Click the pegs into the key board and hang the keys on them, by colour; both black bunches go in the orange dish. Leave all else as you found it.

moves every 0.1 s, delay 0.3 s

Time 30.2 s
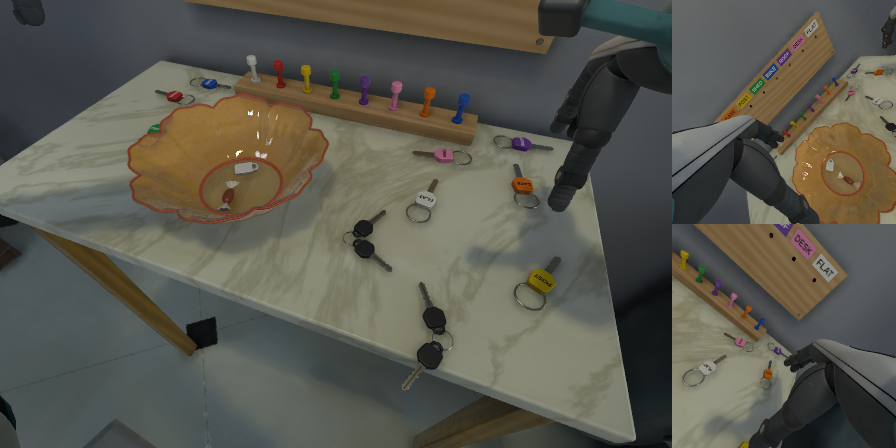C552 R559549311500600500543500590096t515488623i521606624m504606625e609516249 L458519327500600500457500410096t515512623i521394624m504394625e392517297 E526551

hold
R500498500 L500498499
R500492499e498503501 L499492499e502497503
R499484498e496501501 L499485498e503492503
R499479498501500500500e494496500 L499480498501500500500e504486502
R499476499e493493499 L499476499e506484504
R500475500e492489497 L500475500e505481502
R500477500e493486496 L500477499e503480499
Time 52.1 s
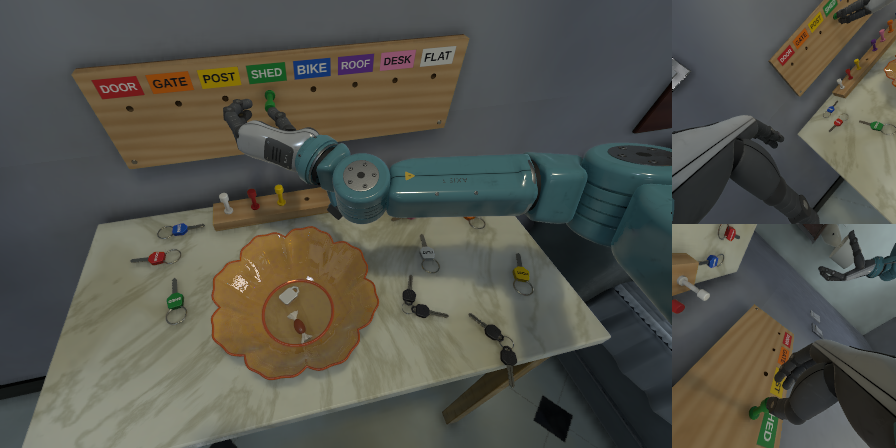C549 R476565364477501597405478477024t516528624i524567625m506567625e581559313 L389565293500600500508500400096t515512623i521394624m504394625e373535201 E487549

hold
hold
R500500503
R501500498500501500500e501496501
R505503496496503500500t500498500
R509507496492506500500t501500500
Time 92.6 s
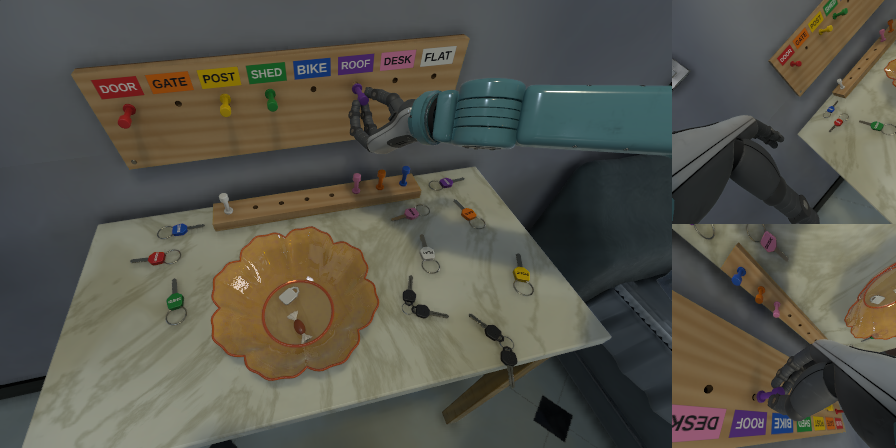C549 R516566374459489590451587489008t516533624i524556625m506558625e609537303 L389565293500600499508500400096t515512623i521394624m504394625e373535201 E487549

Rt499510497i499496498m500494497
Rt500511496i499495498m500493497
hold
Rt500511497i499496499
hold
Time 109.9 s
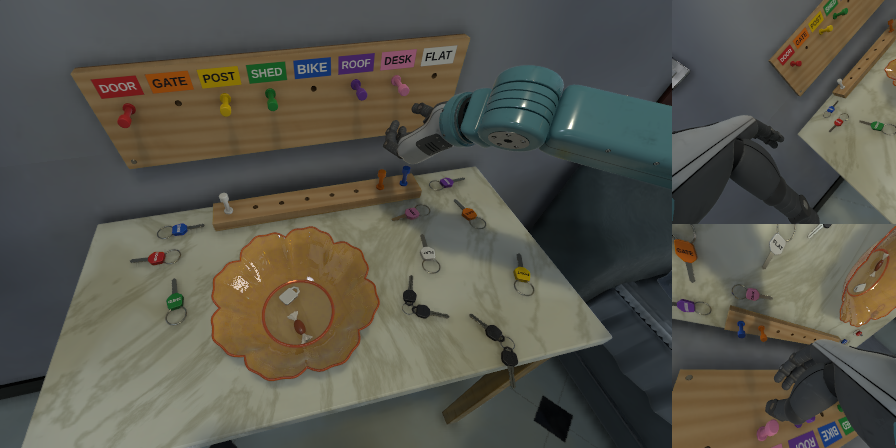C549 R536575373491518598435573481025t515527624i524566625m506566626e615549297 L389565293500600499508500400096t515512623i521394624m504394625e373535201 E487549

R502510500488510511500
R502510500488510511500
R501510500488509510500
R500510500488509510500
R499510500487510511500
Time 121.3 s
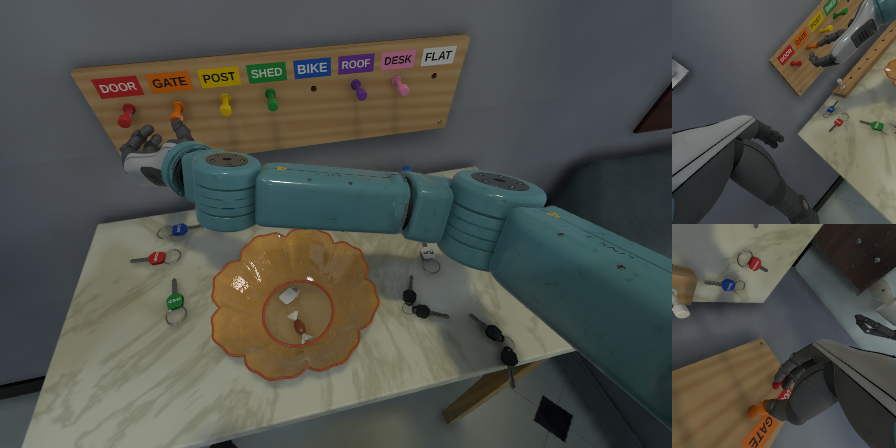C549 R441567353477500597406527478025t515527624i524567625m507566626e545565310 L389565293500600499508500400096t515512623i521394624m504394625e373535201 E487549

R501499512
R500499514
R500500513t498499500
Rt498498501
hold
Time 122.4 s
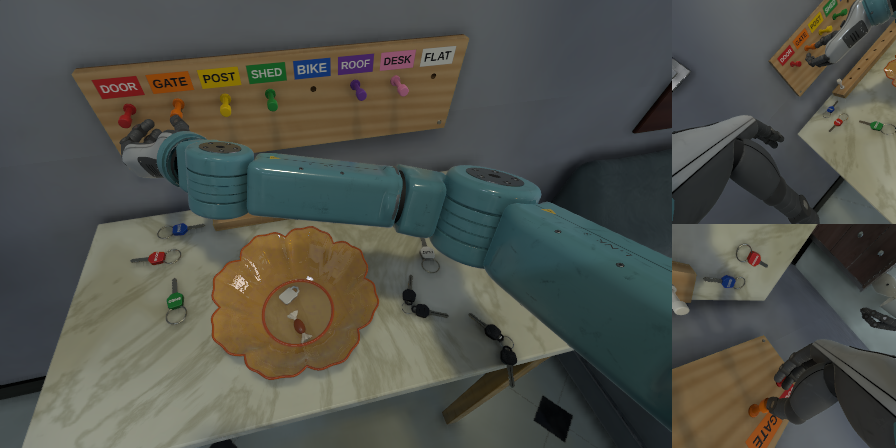C549 R440567356478500597406527478022t515529624i524567625m507566626e544564310 L389565293500600500508500400096t515512623i521394624m504394625e373535201 E487549

R508510497485507507500e501507497
R508512500485508507500
R507512501484508507500t500501500
R506511502484507507500t500501500
R506512503484507507500
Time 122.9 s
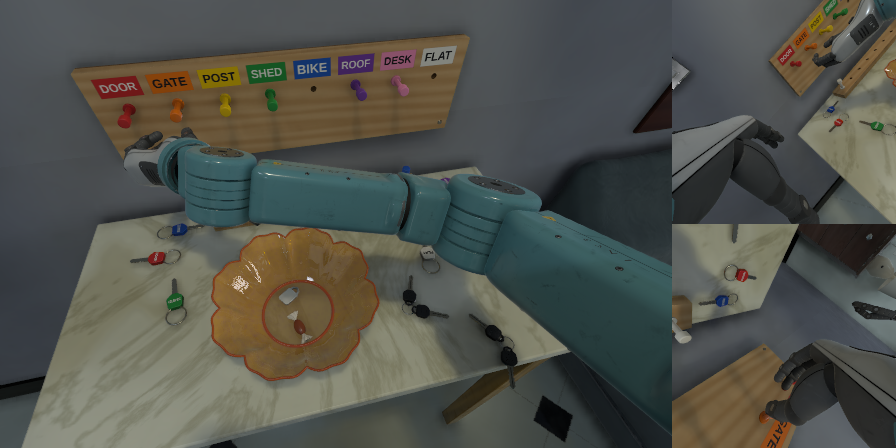C549 R444570352484516597403517481026t515525625i524567625m507566626e545567309 L389565293500600500508500400096t515512623i521394624m504394625e373535201 E487549

R506512503485508507500
R505512502485508507500
R505512502484508507500
R505512502484508507500
R504512502485508507500
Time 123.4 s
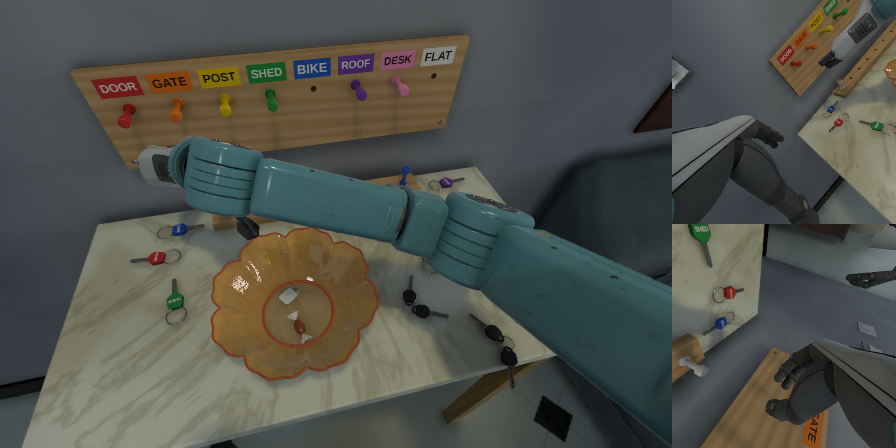C549 R448579353494545589400499494025t515527625i524567625m507566626e544572306 L389565293500600499508499400096t515512623i521394624m504394625e373535201 E487549

R504512501485508507500
R504512501484508507500
R504512501485508507500
R503512501485508507500e500499501
R502512502485508507500e501494504
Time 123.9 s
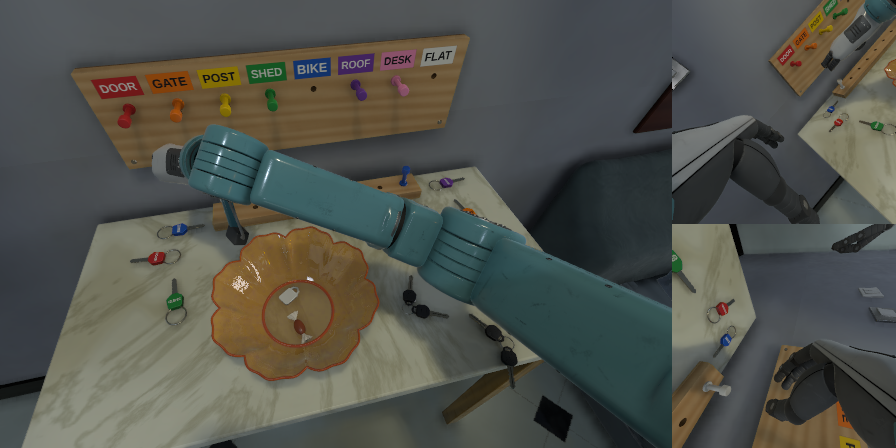C549 R450585353499566575401488509025t515527625i524567625m507566626e543575304 L389565293500600499508500400096t515512623i521394624m504394625e373535201 E487549

R502511502485508506500e500495503
R502512502484508506500e499497502
R501512503484508507500e499495503
R500512505485509507500e500492504
R499513509485509506500e497490504
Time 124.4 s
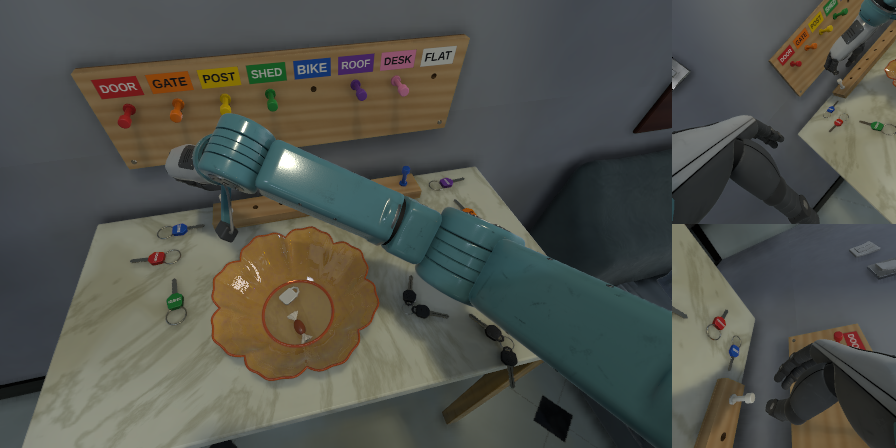C549 R452592353499585553406481528025t515527625i524567625m507566626e542575304 L389565293500600500508500400096t515512623i521394624m504394625e373535201 E487549

R498514513486508506500e495489504
R497511513491505504500e494490504
R497507511496502502500e495491503
R498503506
hold
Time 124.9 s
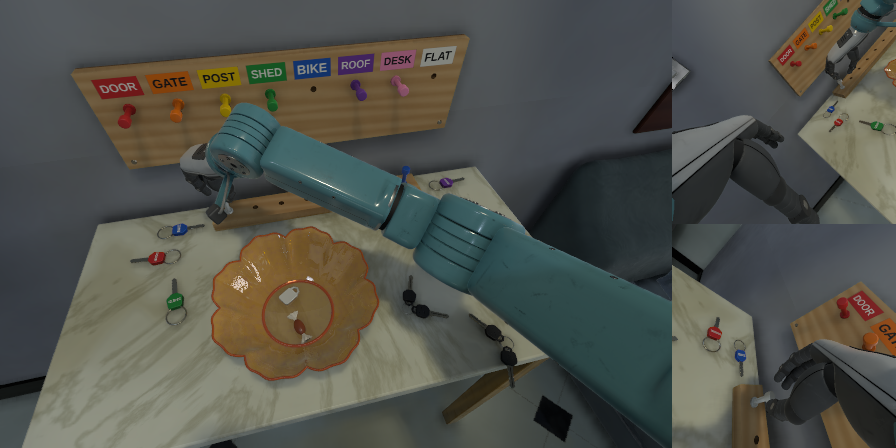C549 R451600356495596528414482548025t515527625i524567625m507566626e541570306 L389565293500600500508500400096t515512623i521394624m504394625e373535201 E487549

R501500500500500500500
hold
hold
hold
R498506505e497496501
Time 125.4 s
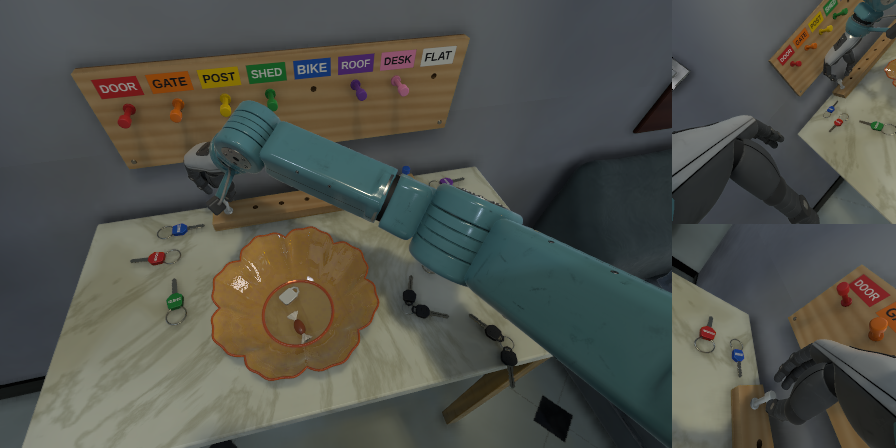C549 R451602359494597524415482550025t515527625i524567625m507566626e540568306 L389565293500600500508500400096t515512623i521394624m504394625e373535201 E487549

R497512509e495492502
R497513508e495493501
R498512505t500503500i500498500m500497500e496497500
R499508502t500506500i500496500m500494500e498498500
R500506501e500498501
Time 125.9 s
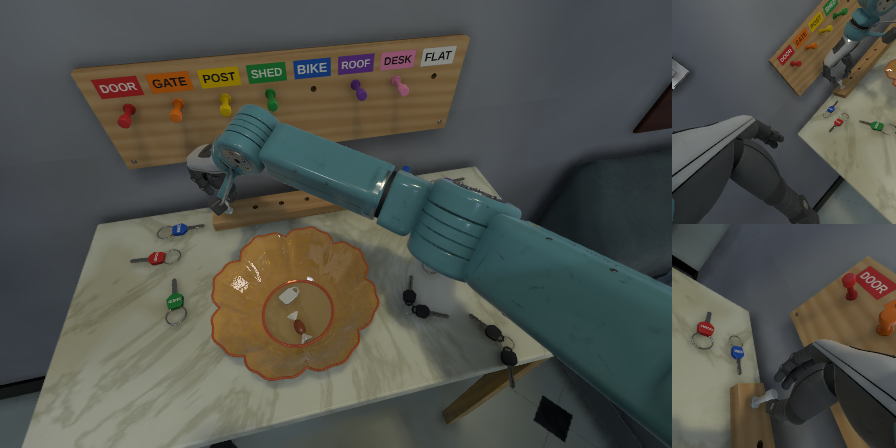C549 R450606361494597524415483550025t515527625i524567625m507566626e538566307 L389565293500600500508500400096t515512623i521394624m504394625e373535201 E487549

Rt500505500i500496500m500494500e501497502
Rt500505500i500496500m500494500
Rt500505500i500496500m500494500
Rt500500499i500495500m500500499
Ri500495500
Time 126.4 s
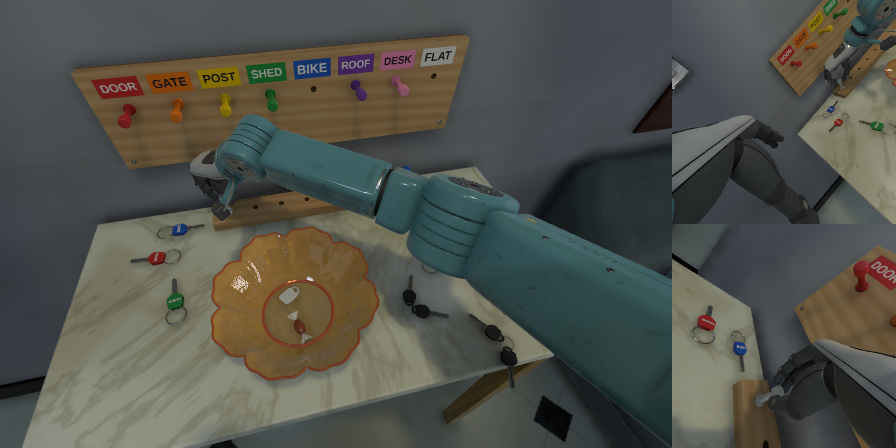C549 R450608362494597524415482550014t515532625i524562625m507560626e538565307 L389565293500600499508499400096t515512623i521394624m504394625e373535201 E487549

Ri500495500
Rt500505499i499500500m500496499
R500497500t501510498i499499499m499494499e501495503
R500493500t501509498i499500499m499495499e502491505
R500488500t501509498i499497499e503489505
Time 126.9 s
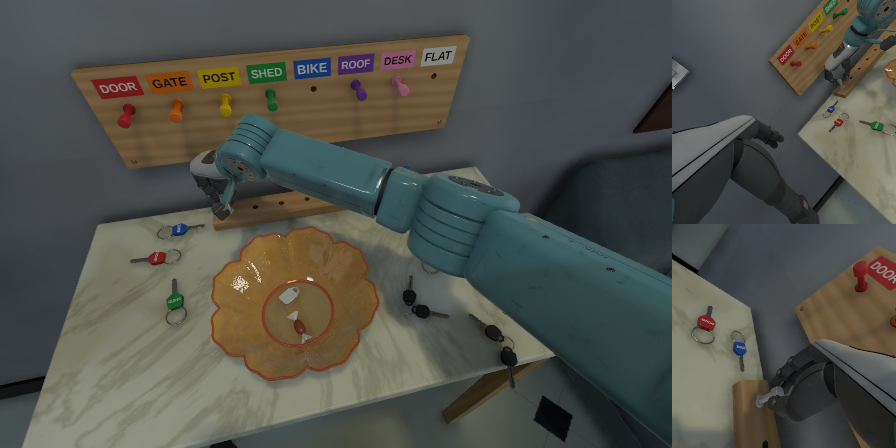C549 R450608362494597524415482550011t515532624i524556626m507559625e538565307 L389565293500600499508500400096t515512623i521394624m504394625e373535201 E487549

R501485498501500500500t500509498m500495498e505494504
R506483492507502503500t500510497i499495498
R513484485512504506500m500494497
R522484483515505508500t500511497
R528483484516505509500t500512497m500493497
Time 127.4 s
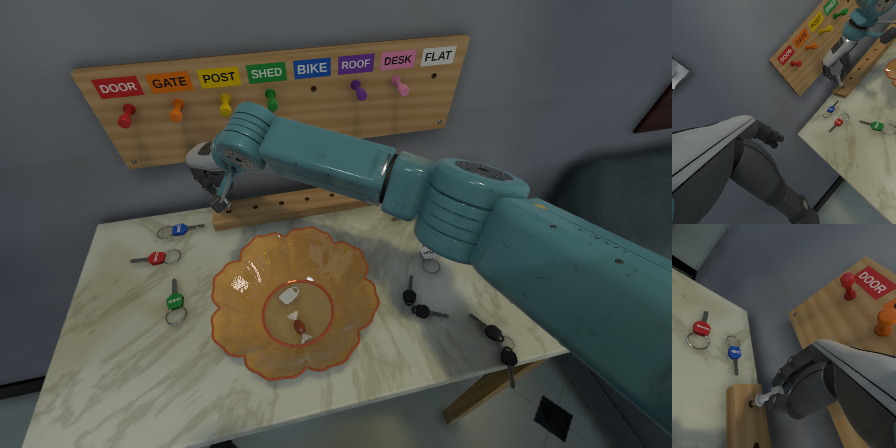C549 R451602361493596528416479550009t516534624i524558625m506558626e542562310 L389565293500600499508499400096t515512623i521394624m504394625e374535201 E487549

R535483488516504509500t501513496i499495498
R540484491516504509500
R546484495516505508500m499493497
R549485497516505508500t500513496e550514486
R551486500516505508500
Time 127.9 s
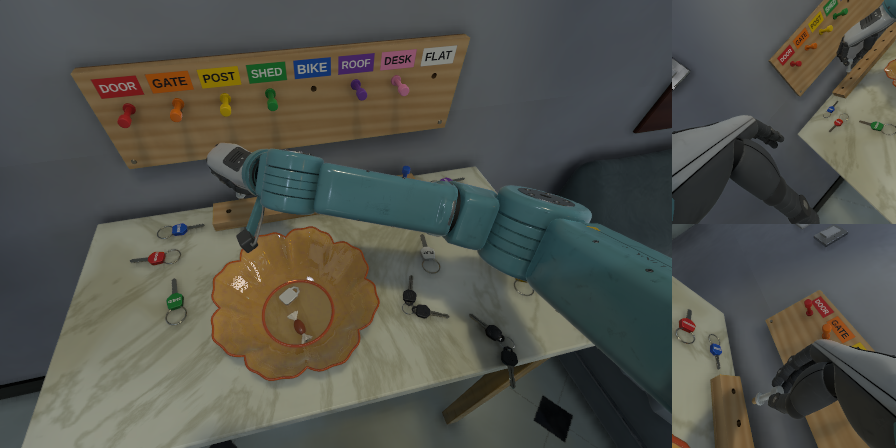C549 R466592355482582555426452547008t516534625i524557625m507558626e566573309 L389565293500600500508500400096t515512623i521394624m504394625e373535201 E487549

R552487502515504507500
R552488504514504507500
R552489506514504507500e545505474
R552490507514505507500e542502473
R552491508514505507500e538501471
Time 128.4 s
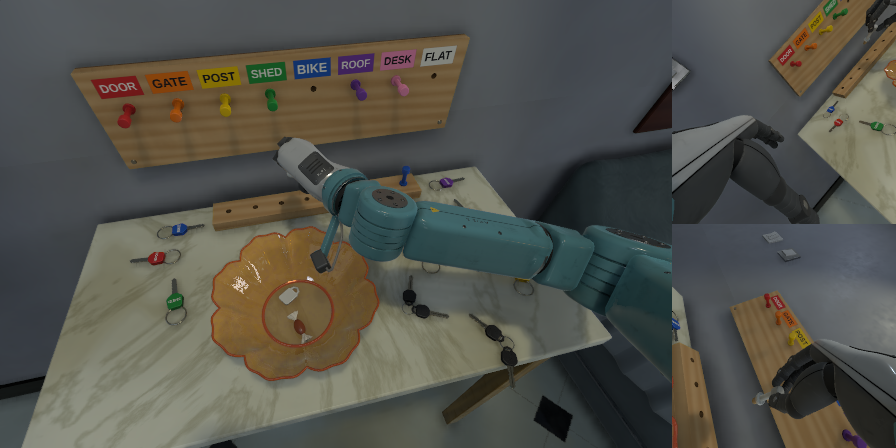C549 R493584356476560576439430536008t515535624i524557625m506558626e592580299 L389565293500600500508500400096t515512623i521394624m504394625e373535201 E487549

R552491510515505507500e533501470
R551491511515505508500e529500472
R551492512515505508500e524498475
R550492513516505508500e519497480
R547493514516505508500
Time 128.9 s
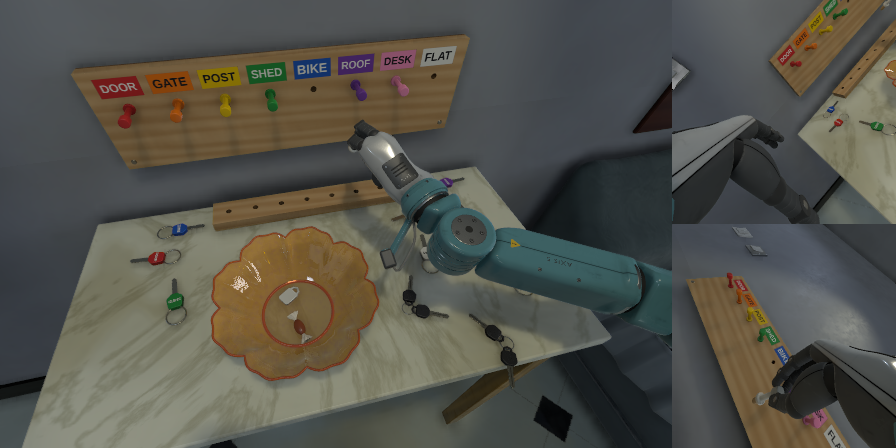C549 R518578361476538590450416522008t515535624i524557625m506558626e609580287 L389565293500600500508500400096t515512623i521394624m504394625e373535201 E487549

R544494514516505508500
R539495515517505509500
R533496515517505509500
R525497514516504509500m500492496
R518498514515504508500
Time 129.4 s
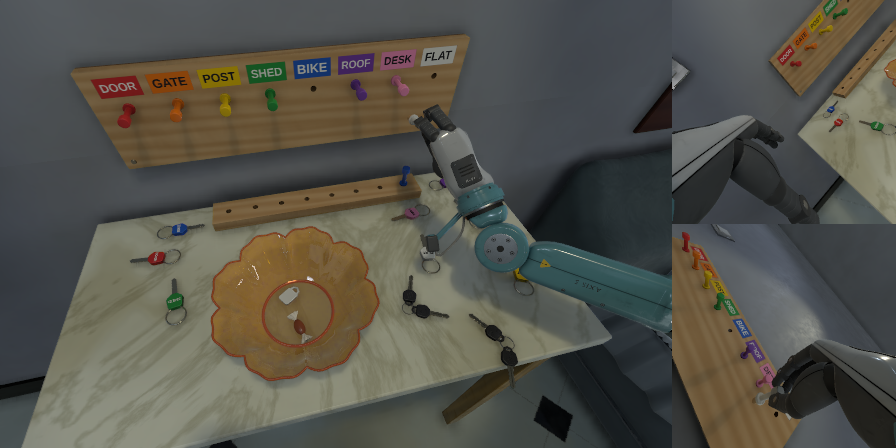C549 R546573369482504598467406498008t515535624i524557625m506558626e618579277 L389565293500600500508500400096t515512623i521394624m504394625e373535201 E487549

R510500512512504506500
R504500509507503503500
R501499505
hold
R500500500500500501500
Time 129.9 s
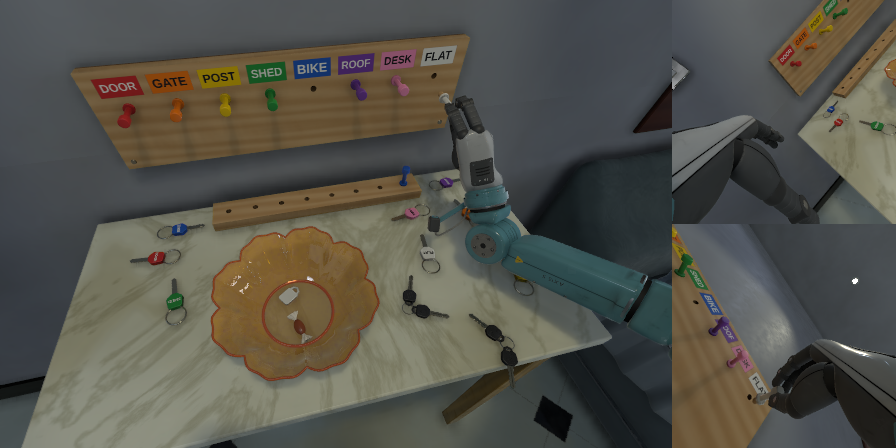C549 R554571376489479597477405477008t515534624i524557625m506558625e610584282 L389565293500600499508499400096t515512623i521394624m504394625e373535201 E487549

hold
hold
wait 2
R494494506498500499500
R488489511496500499500
R491488511497500499500
